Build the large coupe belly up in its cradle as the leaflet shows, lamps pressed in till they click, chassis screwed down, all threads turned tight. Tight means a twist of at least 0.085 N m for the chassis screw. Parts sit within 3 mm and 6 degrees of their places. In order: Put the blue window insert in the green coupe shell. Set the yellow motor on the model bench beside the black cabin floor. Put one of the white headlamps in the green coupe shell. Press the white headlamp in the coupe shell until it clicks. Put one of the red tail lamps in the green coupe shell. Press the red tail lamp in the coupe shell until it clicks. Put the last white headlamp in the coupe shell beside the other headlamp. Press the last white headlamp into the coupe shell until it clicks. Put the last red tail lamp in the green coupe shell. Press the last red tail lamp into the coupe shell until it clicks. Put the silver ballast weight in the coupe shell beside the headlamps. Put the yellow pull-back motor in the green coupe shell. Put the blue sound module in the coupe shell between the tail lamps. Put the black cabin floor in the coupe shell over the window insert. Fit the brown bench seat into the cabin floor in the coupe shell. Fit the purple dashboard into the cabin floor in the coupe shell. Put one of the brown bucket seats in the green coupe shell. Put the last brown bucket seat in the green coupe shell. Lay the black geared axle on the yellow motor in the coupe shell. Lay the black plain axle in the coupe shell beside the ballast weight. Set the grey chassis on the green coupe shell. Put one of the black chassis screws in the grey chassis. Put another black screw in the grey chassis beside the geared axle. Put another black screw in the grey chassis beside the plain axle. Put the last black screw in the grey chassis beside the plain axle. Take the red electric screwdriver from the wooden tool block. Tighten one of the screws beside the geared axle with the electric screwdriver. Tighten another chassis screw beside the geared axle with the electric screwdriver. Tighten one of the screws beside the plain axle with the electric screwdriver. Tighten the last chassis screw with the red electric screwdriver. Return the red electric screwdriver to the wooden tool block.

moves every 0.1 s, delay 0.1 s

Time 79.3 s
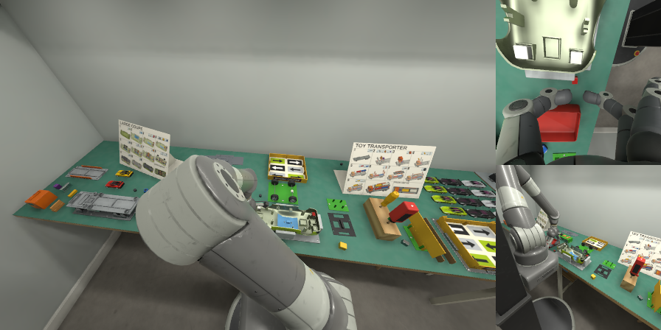C545 R497687341500600492493492401015t500479658i530621660m500517660r470620661e485546279

Rt500502499i500503497m500497499r500504496
Rt500501501i500503497m500505503r500503497
Ri500503497r500503497
Ri500503497
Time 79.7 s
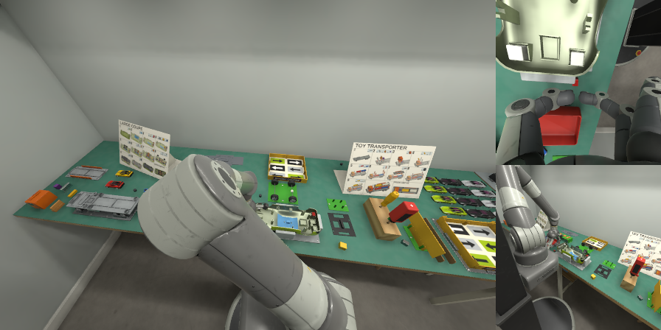C545 R497688341499600493493493400009t500481657i530618662m500514659r470619662e485546280

Ri500503497r500503497
Rr500503497
Ri500505496
R500501500r500505496
R500507501500502500500i500506495
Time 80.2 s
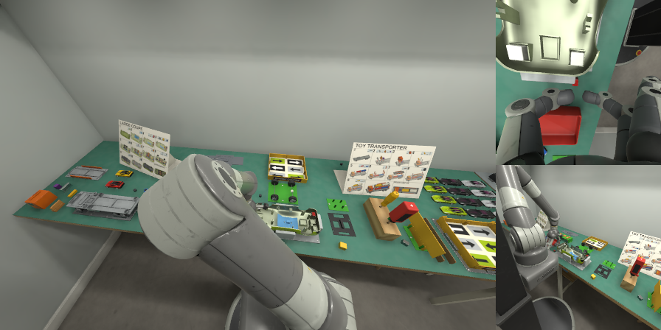C545 R497688341499600493493493400013t500481658i530617663m500517660r470616665e485546280

R500514501500503500500i500505496r500506495
R500521501500503500500i500505496r500505496
R501524501500502500500r500505496
R501518500500501500500
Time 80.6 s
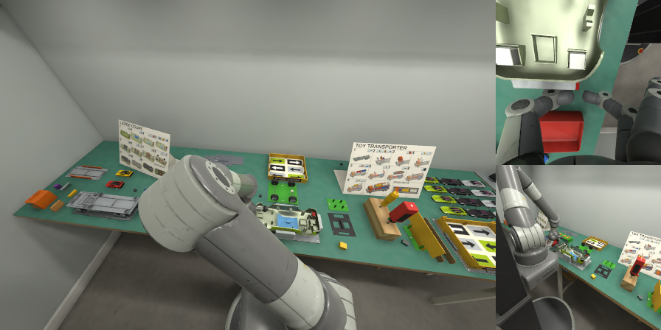C545 R497695341499600493489493401013t500481658i530623658m500517660r470622659e481552285

R500510500i500502498
hold
Rr500502498
hold
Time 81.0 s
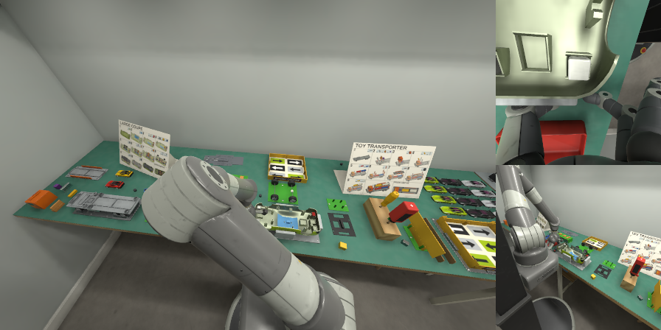C545 R497699341499600493489493401013t500481658i530623659m500517660r470623659e480553287

Rt500504500i500502498m500496500r500502498
Rt500505500m500495500
Rm500495500
Rt500501500m500498500
Rt500500499i500502498m500497498r500502498
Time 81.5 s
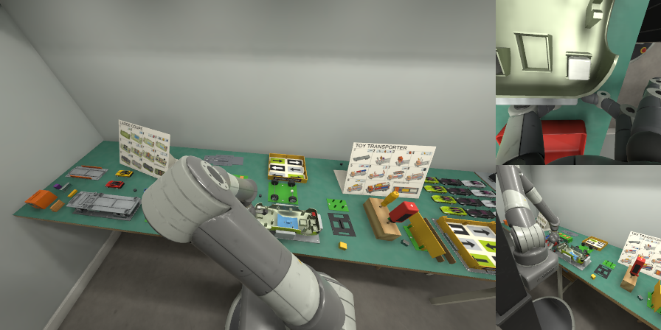C545 R497699341499600493489493401007t500484658i530622659m500514661r470622659e480553287

Rt500502498i500498501m500494496r500498501
Ri500494505r500494505
Rt500504498i500494505m500494497r500494505
Ri500495504m500493497r500495504
Ri500496503r500496503
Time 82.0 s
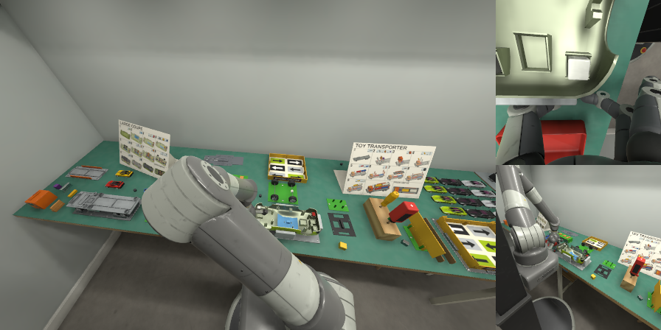C545 R497699341499600493489493401007t500483658i530614666m500513660r470614666e480553287

Ri500495503r500495503
hold
Re492506496
Ri500494503r500494503e484512491
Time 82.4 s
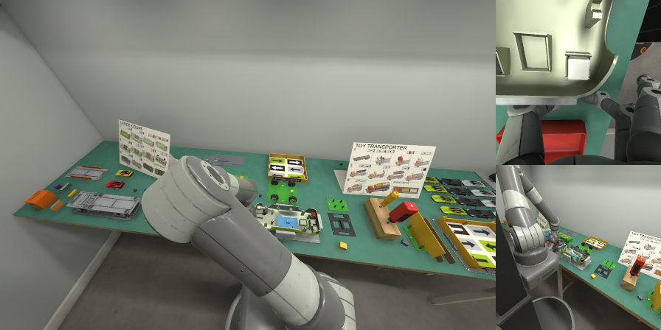C545 R497699341499600493489493401006t500483658i530608669m500513660r470609669e478554286

R500501500i500493504r500493504e481515489
Ri500492504r500492504e481517489
Ri500493503r500493503e480518488
Re480519488
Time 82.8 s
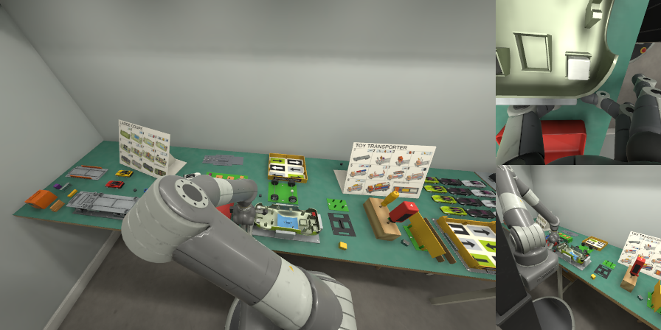C545 R497699341499600493489493401006t500483658i530599674m500513660r470599674e470561281

Ri500495502r500495502e481520489
Re481522489
Re482524489
Re483525490
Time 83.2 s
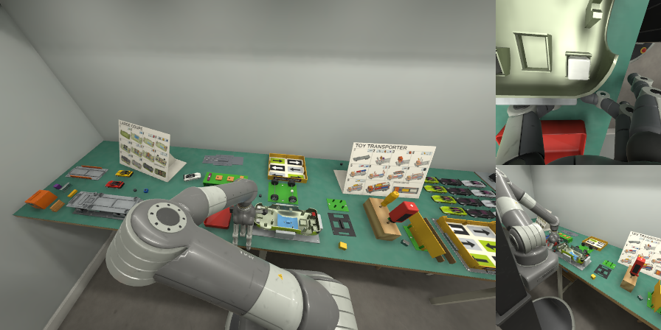C545 R497699341499600493489493401006t500483658i530595676m500513660r470595676e462570276

Re483526489
Re484527490
Re485528490
Re486529491
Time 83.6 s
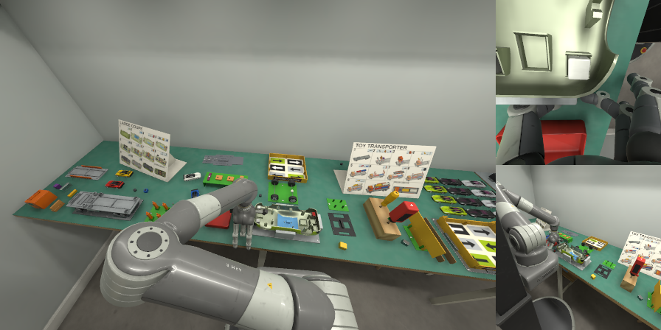C545 R497699341499600493489493401006t500483658i530595676m500513660r470595676e455582271

Re487530491
Re488530492
Re490529493
Re491531493
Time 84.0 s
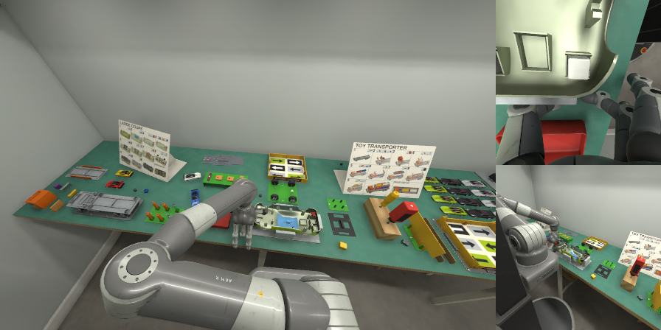C545 R497699341500600493489493401006t500483658i530595676m500513660r470595676e449595267

Re492534494
Re493532494
Re495530495
Re496533496
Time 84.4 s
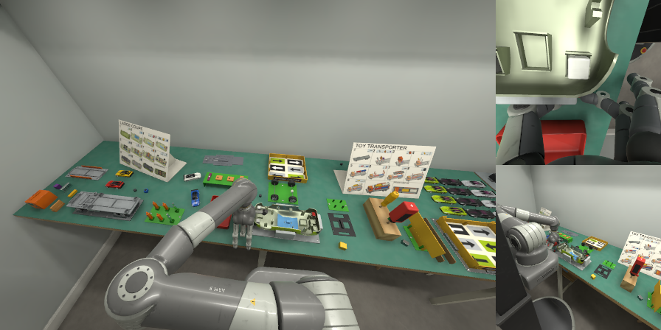C545 R497699341500600493489493401006t500483658i530595676m500513660r470595676e446610264

Re497533496
Re498530497
Re500530498
Re501530499
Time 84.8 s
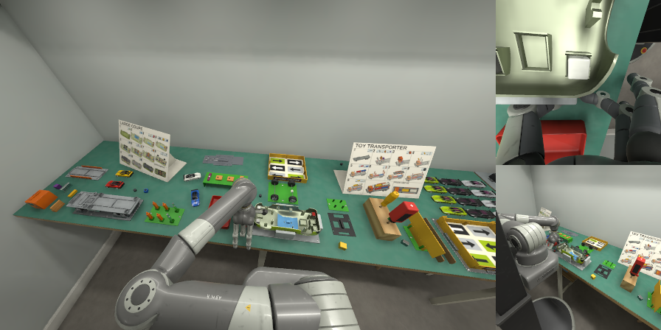C545 R497699341500600493489493401006t500483658i530595676m500513660r470595676e446624262

Re502531499
R501496500e501520499
R500488499501501500500e501503499
R500475498503503498500
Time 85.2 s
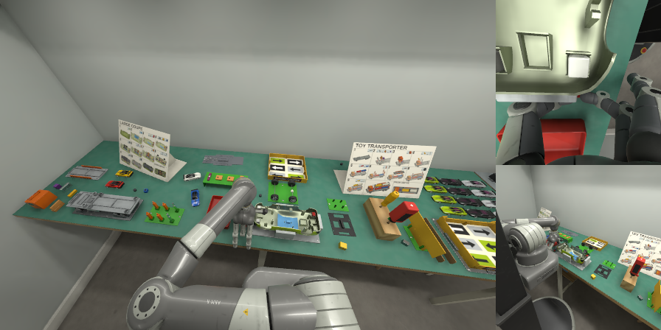C545 R497696341500600494488494401006t500483658i530595676m500513660r470595676e446632261

R499459498506505496500
R501449497509505495500
R505445496512505493500e501496471
R514449497513502495500e501502479
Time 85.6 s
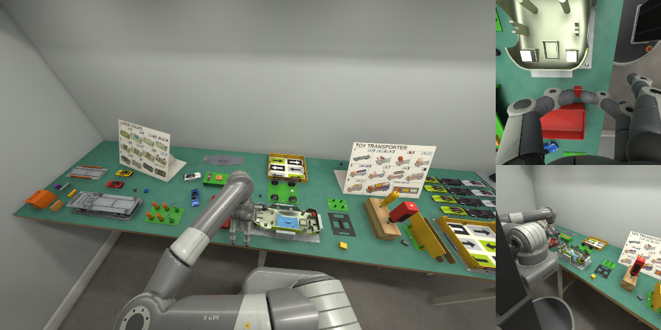C545 R498675340507599508481509402006t500483658i530595676m500513660r470595676e446627250

R524457499511496499500e500486496
R533469502506489505500e498465519
R537482503499484511500e500447548
R537491504494481513500e508438568
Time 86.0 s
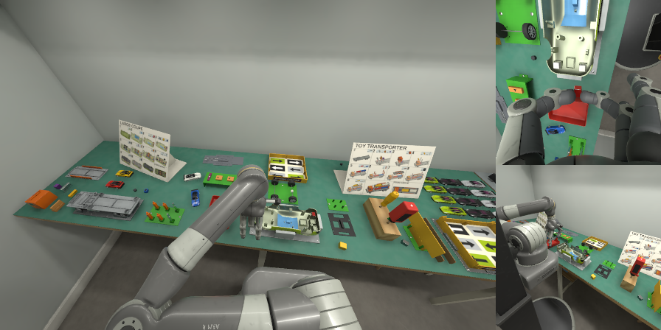C545 R511661341497599517495517402006t500483658i530595676m500513660r470595676e446614259

R539495505492480511500e518441575
R542496504491480508500e528446573
R544496503490480505500e536448565
R549497501491480499500
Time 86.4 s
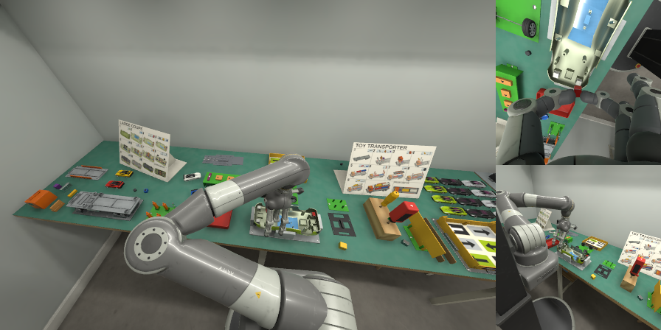C545 R529659342481598499524504403006t500483658i530595676m500513660r470595676e458587291

R555498499494481493500
R557499497496482489500
R557499495498482489500
R556499493501483490500
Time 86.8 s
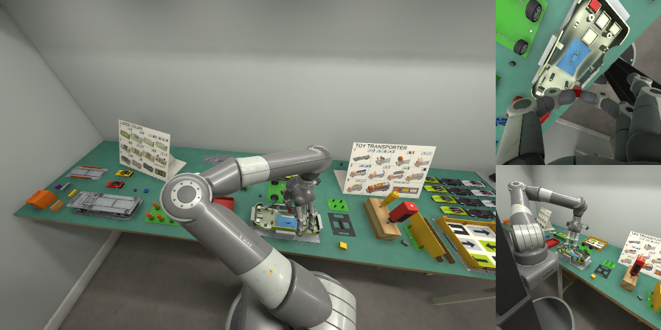C545 R554659340493599489551494414006t500483658i530595676m500513660r470595676e470579306

R557499491503483492500
R557500489503483493500
R557501487503483494500
R556502485503483496500e536482522
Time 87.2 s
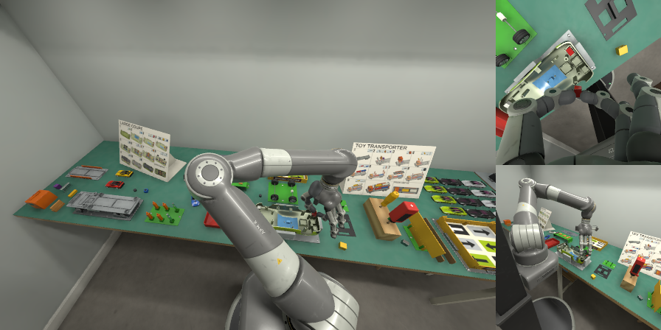C545 R579659336504600493571492430006t500483658i530595676m500513660r470595676e483572316

R556503483503482497500e544479521
R556504482502482498500
R555506481501482498500
R553510480501483499500
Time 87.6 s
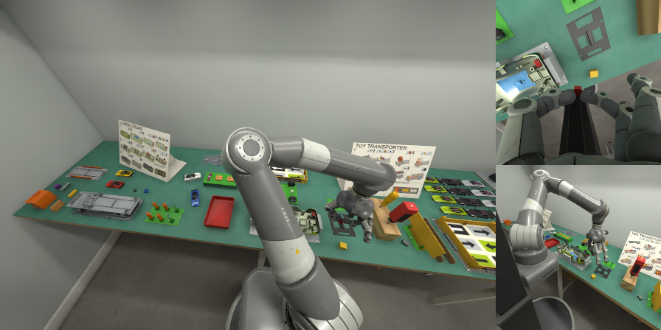C545 R604661328506600497588494452006t500483658i530595676m500513660r470595676e506561325

R551514480501484499500
R547520480500485498500t500505497m500494497e555493510
R542526481500486498500e552500511
R536533483500488498500e550506511
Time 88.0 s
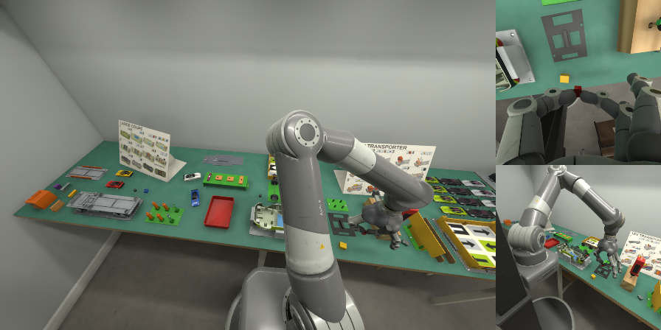C545 R625670319505600499597495475006t500483658i530595676m500513660r470595676e534556329

R530540486500490498500e546512512
R520544490499493498500e538517513
R512543495499495498500e528520514
R506535498e518519513
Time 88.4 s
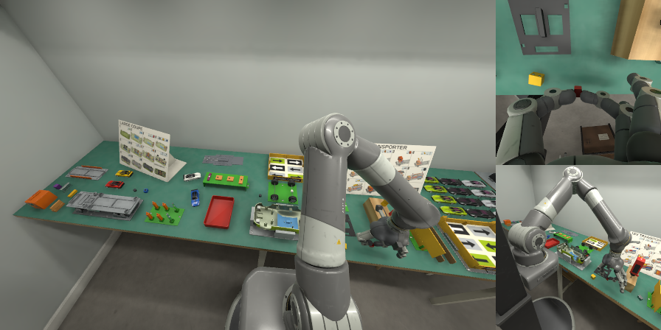C545 R635688315506600499599494487006t500483658i530595676m500513660r470595676e552562335

R502524499e509514509
R499512500500500499500e503507504
R499504500e500502501
Re499501501
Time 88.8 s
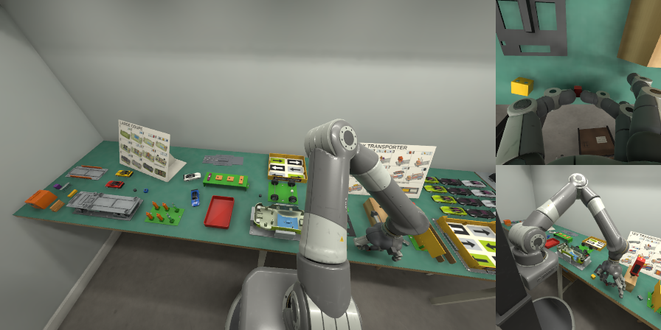C545 R635694314506600499599493488006t500483658i530595676m500513660r470595676e555566337

hold
hold
hold
hold
R499506500500499500500
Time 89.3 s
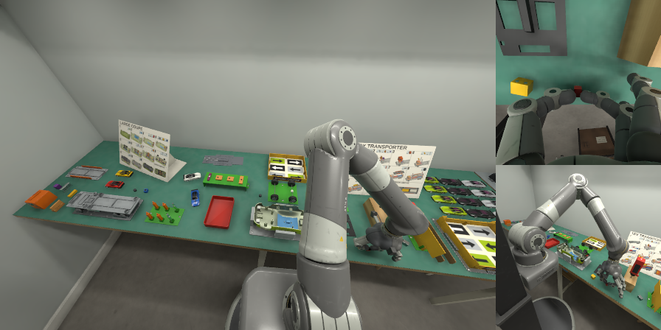C545 R635694314507600499599493487006t500483658i530595676m500513660r470595676e554566337

R498511500
R499511499
R500507500t500504498m500495498
R500503500t500501499m500498499
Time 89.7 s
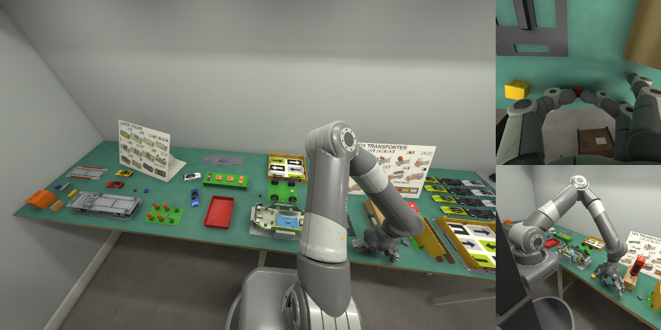C545 R635698314507600499599493488006t500483658i530595676m500513661r470595676e556568338

Rt500499500m500501500
Rt500497500m500502500
Rm500503500
Rt500498500m500502500
Ri500510495m500502500r500510495
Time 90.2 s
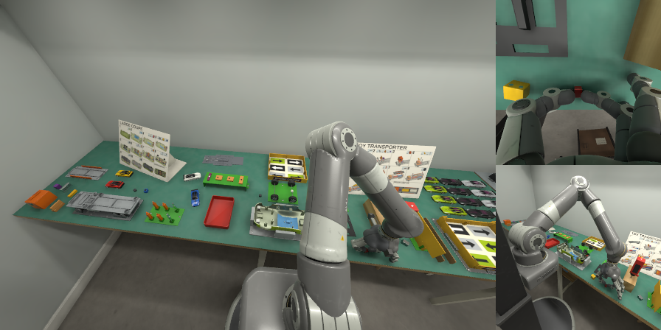C545 R635699314507600499599493488010t500482658i530595676m500515661r470595676e556568338

Ri500517491r500517491
Ri500517490r500517490
Ri500516489m500500499r500516490
Ri500513491r500513491
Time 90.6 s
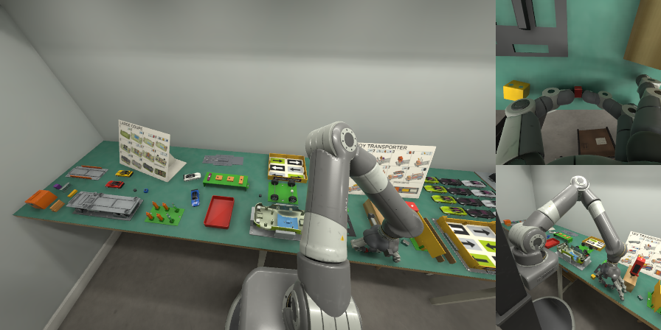C545 R635699314507600499599493488012t500481658i530611667m500517661r470611667e556568338

R500499500t500501500i500509493r500510492
R500493500i500505495
R500485500i500502498
R500473500500501501500i500503497r500503497
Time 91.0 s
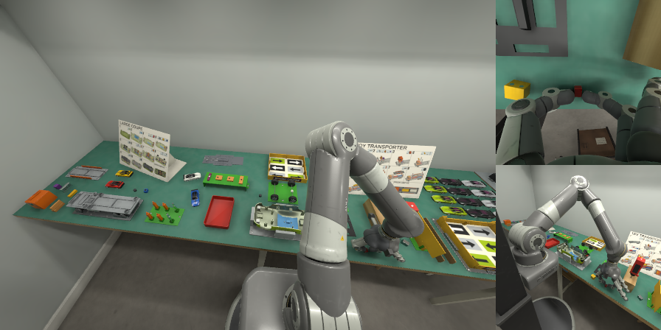C545 R635697314507600499599493488011t500482657i530620661m500516660r470622660e555566337

R499463500500504501500t500497500i500503497m500503500
R500460500500514500500i500505496r500504496e479489494
R500463500500524500500i500505496e477501502
R500472501500535501500
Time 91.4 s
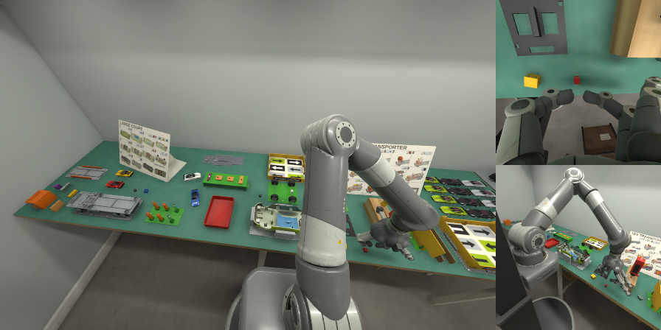C545 R635681314507600499596493473016t500480658i530620661m500519660r470622660e546561335

R499482500499543501500i500503497
R499491500499546501500
R500499501500546500500
R500507500500546500500i500501499e500539522
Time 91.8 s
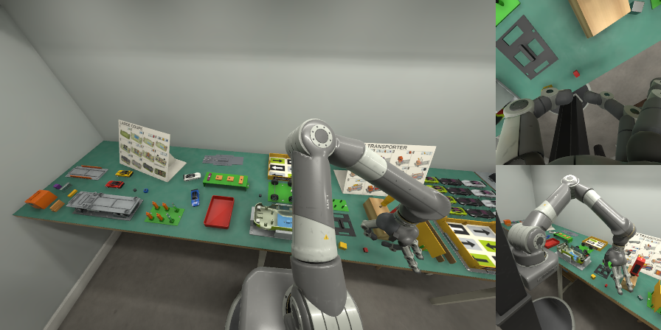C545 R634674314504600495560494420017t500479657i530624658m500519660r470622660e541572342

R500514500500545501500e504541521
R500523501500539501500e507541518
R500528500500531500500e507537514
R500525499500519500500
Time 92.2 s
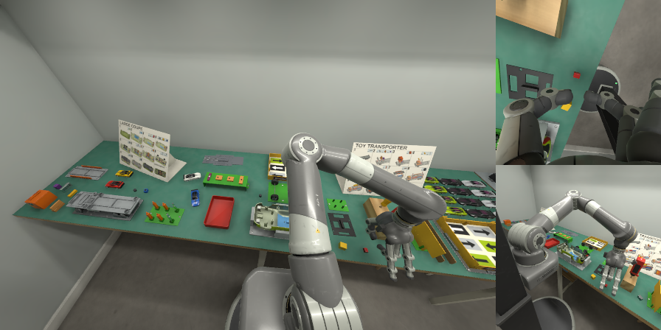C545 R634682315500600493500493400017t500479657i530625657m500519660r470622660e543591350

R499518499500508500500
R500508500
R500502500
hold
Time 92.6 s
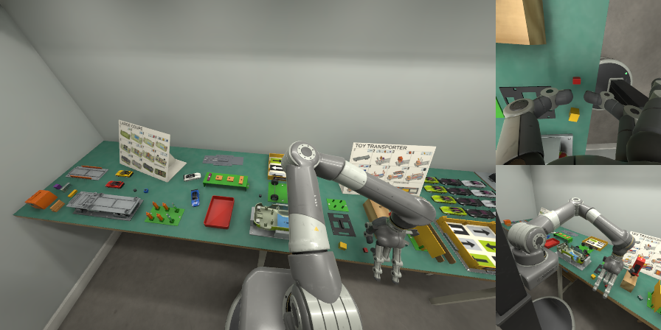C545 R634688314499600493488493401017t500479657i530625657m500519660r470622660e545595351

R500500500500500500500
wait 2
Re502492497
Re504476492
Re507466488
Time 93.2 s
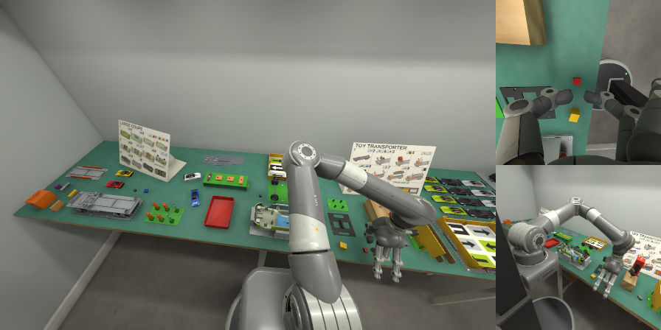C545 R634688314499600493488493401017t500479657i530625657m500519660r470622660e546590350

Re509463485
Re509465484
Re510467483
Re511468481
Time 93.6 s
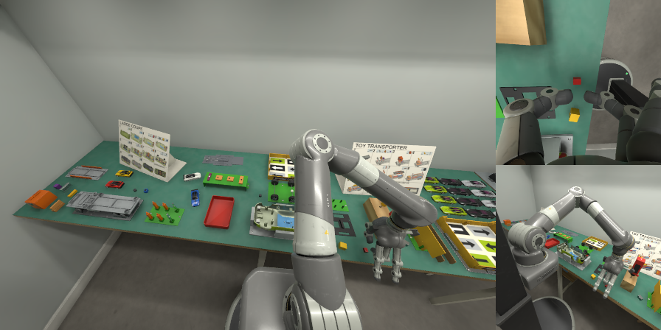C545 R634688314499600493488493401017t500479657i530625657m500519660r470622660e550574343

Re511470480
Re512472480
Re513474479
R499500500e513476478
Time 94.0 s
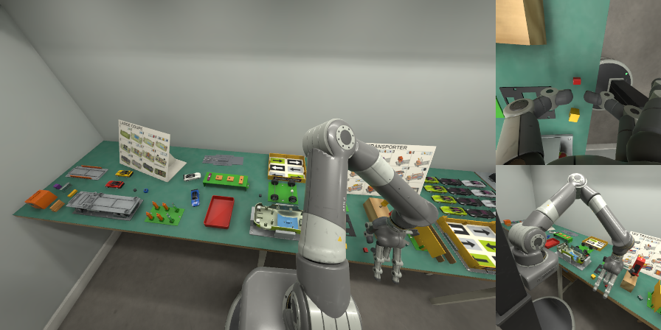C545 R634688315499600493488493401017t500479657i530625657m500519660r470622660e556562333

Re513478478
Re514480479
Re514482479
Re513484479
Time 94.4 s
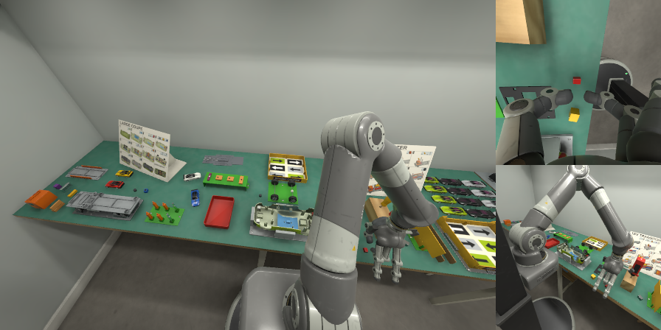C545 R634688314499600493488493401017t500479657i530625657m500519660r470622660e562552324

Re513486479
Re513487480
Re513488481
Re513489481
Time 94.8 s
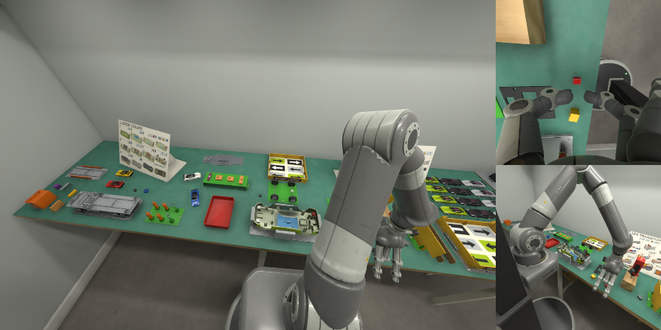C545 R634688314499600493488493401017t500479657i530625657m500519660r470622660e568546315

Re512491481
Re512492482
Re512493482
Re511494483
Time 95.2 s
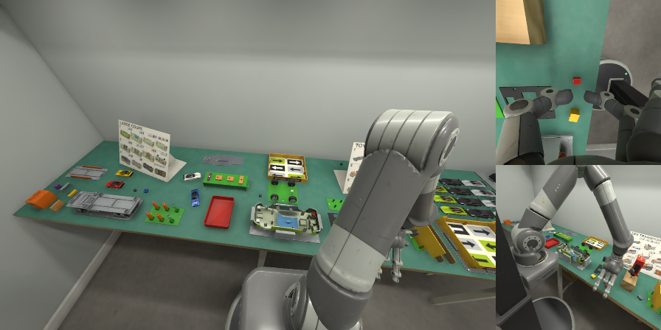C545 R634688314499600493488493401017t500479657i530625657m500519660r470622660e573543307

Re511495483
R500499500
hold
hold
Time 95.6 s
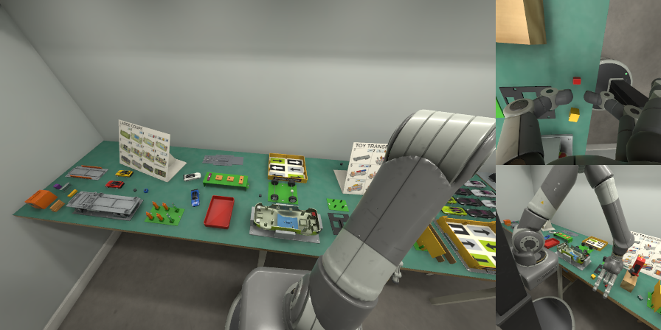C545 R634688314499600493488493401017t500479657i530625657m500519660r470622660e576541303

hold
hold
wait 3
R501507500
R501515499
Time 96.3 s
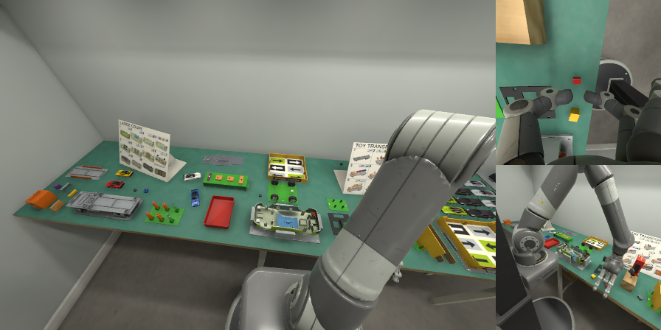C545 R634688315499600493488493401017t500479657i530625657m500519660r470622660e576542303

R501522499
R501524499e516512507
R500518500e512508504
R500509500
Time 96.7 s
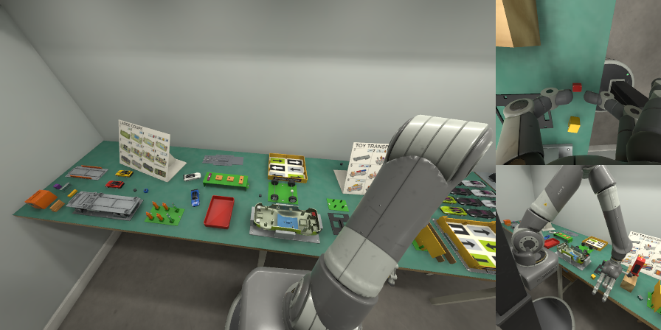C545 R634698314499600493488493401017t500479657i530625657m500519660r470622660e582547306

R500503500
hold
hold
Rt500504500m500496500r500503497
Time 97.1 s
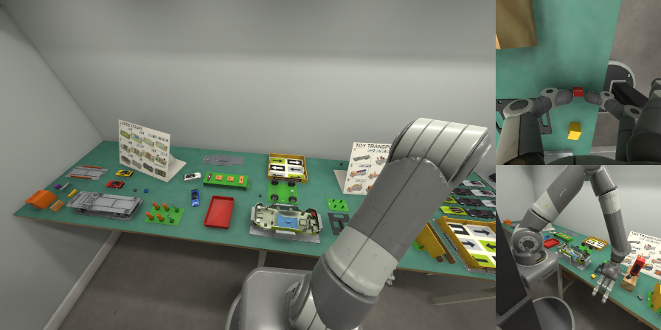C545 R634699314499600493488493401017t500479657i530625657m500519660r470622660e583547307

Rt500505500m500495500
hold
Rt500500501m500499500
Rt500500499i500499501m500497498r500503497
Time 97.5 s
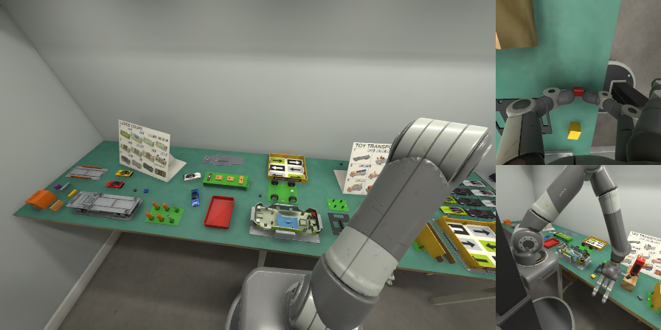C545 R634699314499600493488493401011t500482658i530625657m500516660r470621660e583547307

Rt500501498i500493506m500495497r500499500
Rr500497502
Rt500503499i500492506m500495498r500497502
Ri500492506m500495498r500498502
Rt500504499i500492506m500494498r500499501
